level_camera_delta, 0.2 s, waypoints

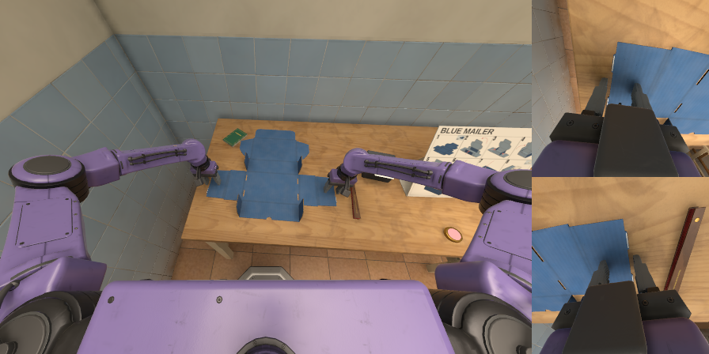R 290 685 372, -9 100 0, 99 9 -8, 45. L -240 685 415, 9 100 -1, 99 -9 -8, 45. Base. Head 0 57. Camera 700, 0 84 54, 100 0 0

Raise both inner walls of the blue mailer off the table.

R493501501500500500500 L507501499501500500500 B500500500
